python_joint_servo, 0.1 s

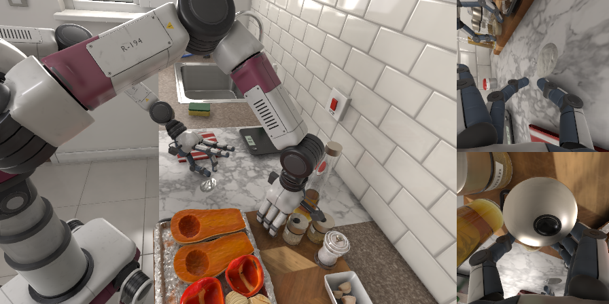R joints 115 13 -51 96 -112 48 -79, 403 -577 950, 7 2 -100, -97 25 -6, 56, tips 0 -38 145, 23 42 145, 0 37 147, -23 36 147. L joints 85 -12 59 70 143 8 144, 447 -318 940, 0 -82 -57, -26 55 -79, 13, tips 0 16 145, 23 -100 131, 0 -14 147, -23 -100 131. Torso joints 288. Camera -30 -637 1490, 68 37 -63, 54 -84 9
right.servo_j([2.009, 0.232, -0.888, 1.683, -1.946, 0.833, -1.384])
right.gripper.move(0.056)
right.move_thumb(0.000, -0.038, 0.145)
right.move_index(0.023, 0.042, 0.145)
right.move_middle(0.000, 0.037, 0.147)
right.move_ring(-0.023, 0.036, 0.147)
left.servo_j([1.489, -0.212, 1.037, 1.224, 2.492, 0.148, 2.506])
left.gripper.move(0.013)
left.move_thumb(0.000, 0.016, 0.145)
left.move_index(0.023, -0.100, 0.131)
left.move_middle(0.000, -0.014, 0.147)
left.move_ring(-0.023, -0.100, 0.131)
torso.move(0.288)

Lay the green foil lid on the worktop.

right.servo_j([2.016, 0.229, -0.892, 1.688, -1.949, 0.837, -1.384])
right.move_index(0.023, 0.041, 0.146)
right.move_middle(0.000, 0.036, 0.146)
left.servo_j([1.511, -0.195, 1.032, 1.260, 2.496, 0.136, 2.515])
left.move_thumb(0.000, 0.017, 0.145)
left.move_index(0.023, -0.102, 0.130)
left.move_middle(0.000, -0.014, 0.146)
left.move_ring(-0.023, -0.102, 0.130)
